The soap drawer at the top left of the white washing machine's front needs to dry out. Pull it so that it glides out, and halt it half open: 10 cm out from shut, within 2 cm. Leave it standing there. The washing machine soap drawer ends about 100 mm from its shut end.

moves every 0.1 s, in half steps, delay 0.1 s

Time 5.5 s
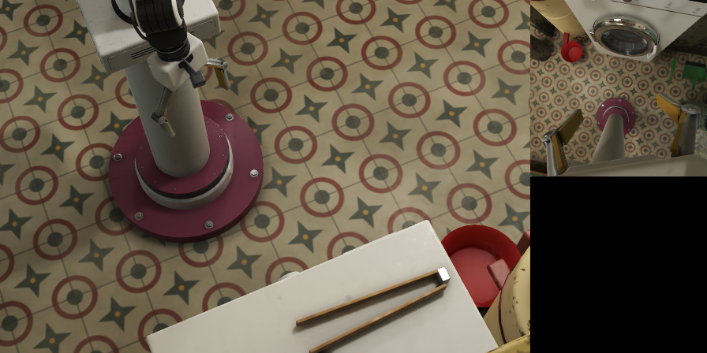C564 R452886479515597483431498428144

hold
R516502494499500496500
R540502482497502489500
R573504465492504481500
R602506450488506476500
R619508442484508475500
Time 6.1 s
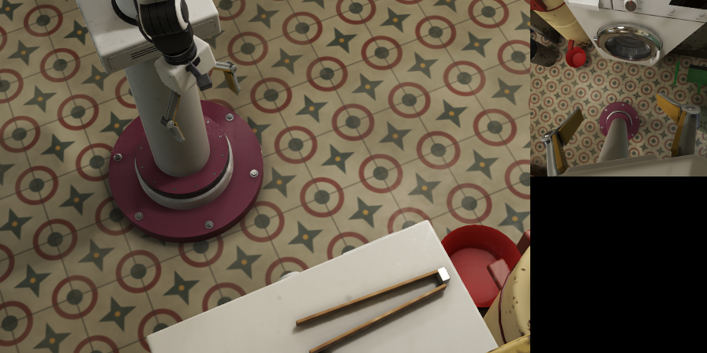C564 R457886477520596481430500428144

R626510438483508477500
R626510436483508479500
R626510436482508483500
R626510436483508487500
R627510434482510491500
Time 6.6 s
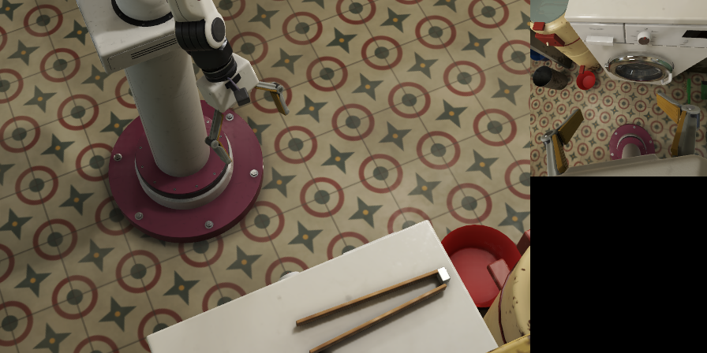C564 R481889465532590470427503432144

R627512434483512493500
R620512438485512494500
R610512442486514496500
R604510443488514497500
R604512443492516500500
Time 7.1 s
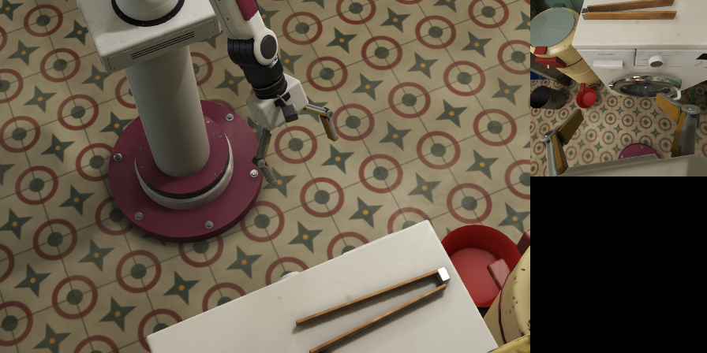C564 R505893452533585458422499438144

R605516439494518500500
R612526434498522499500
R620538428500526500500
R618550428504528499500
R602554436507526498500
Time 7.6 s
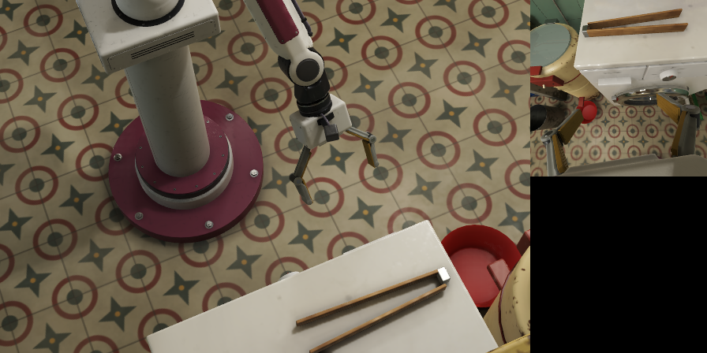C564 R526897440527583450414497449144

R567548449509522498500
R541540463507516498500
hold
R509512490
hold
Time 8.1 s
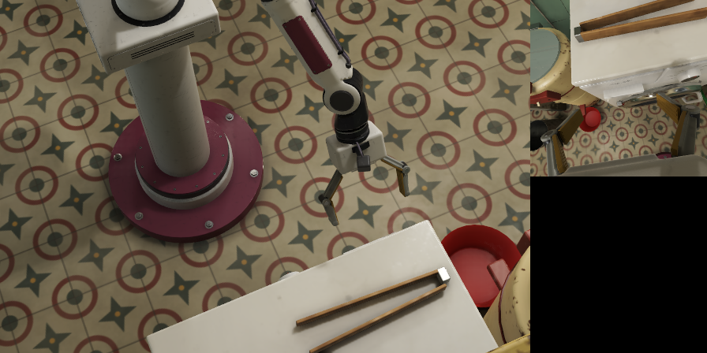C564 R538906431521585452408500461144

hold
hold
R497516495
R494534490
R492558481
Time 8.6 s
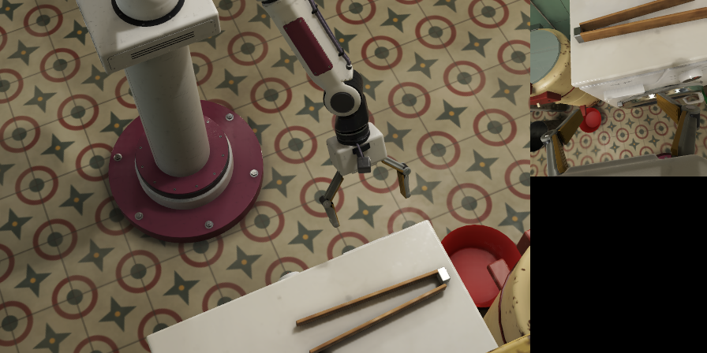C564 R538907431521585451408500461144

R492574475
R496582468
R500584467
R505576466
R506566469
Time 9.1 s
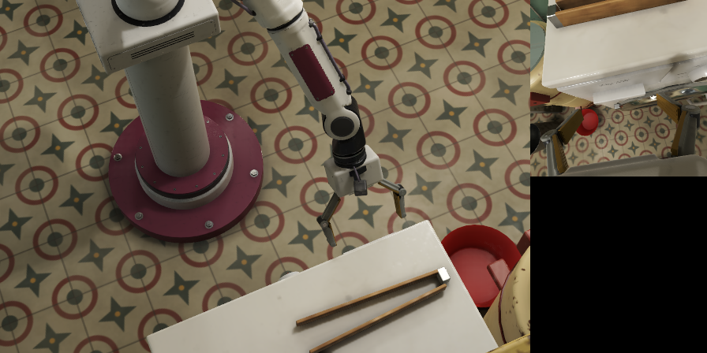C564 R537922426521585452408500461144

R507550475
R505536481
hold
hold
hold
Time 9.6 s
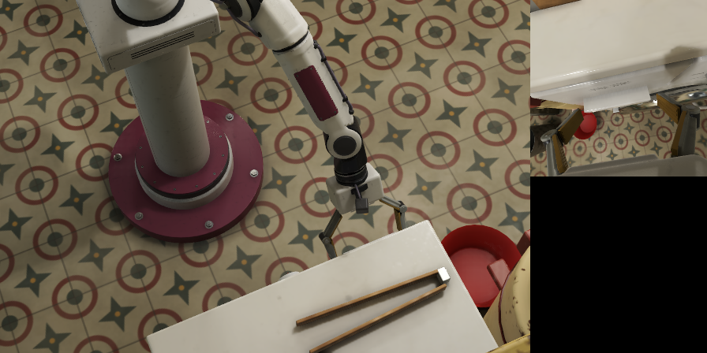C564 R538931421521585451408500461144

R502502499499500502469
hold
hold
hold
hold
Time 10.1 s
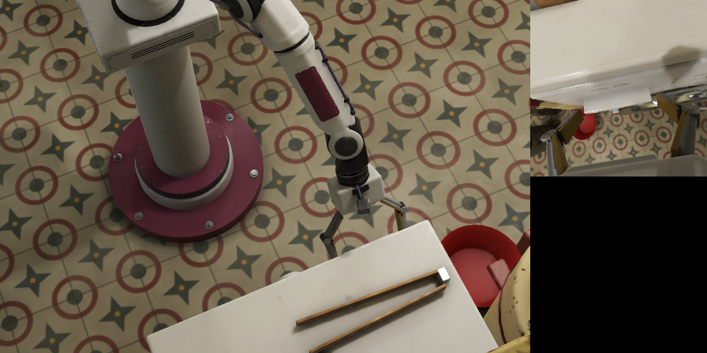C564 R538931421520585451408500461141

hold
R498500499
hold
hold
R498500499500500500490
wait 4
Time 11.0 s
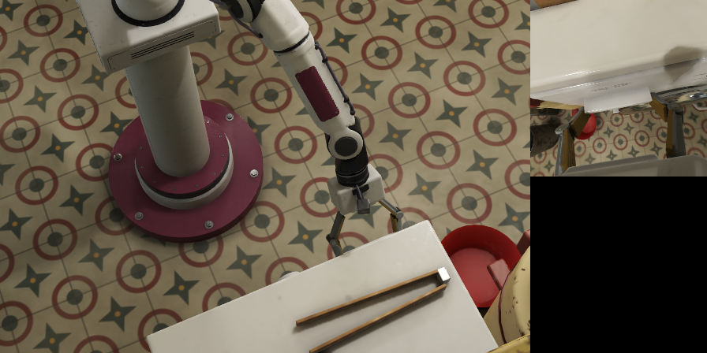C564 R538931421521585451408500461119

hold
hold
R496500507
R492500516
R486500531
R480500544
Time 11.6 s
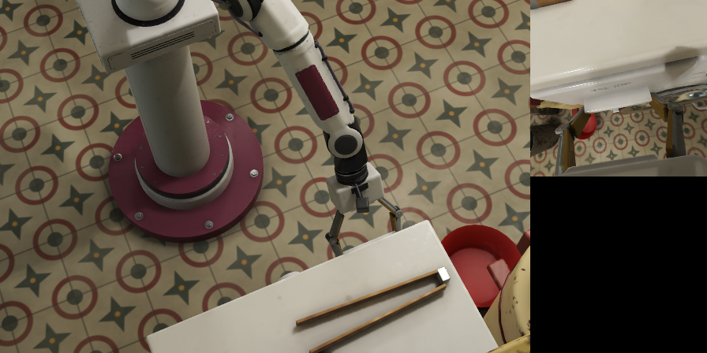C564 R538931422521585451408500461119

R477500556
R473500563
R472500567
R472500569
R472500567
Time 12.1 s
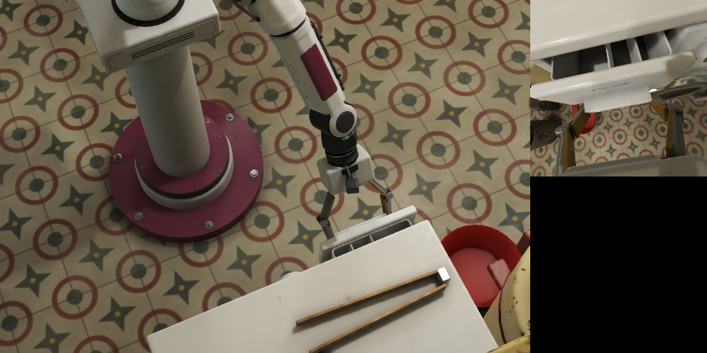C564 R534931432521585451408500461119

R474500561
R479500550
R484500537
R490500522500502500500
hold
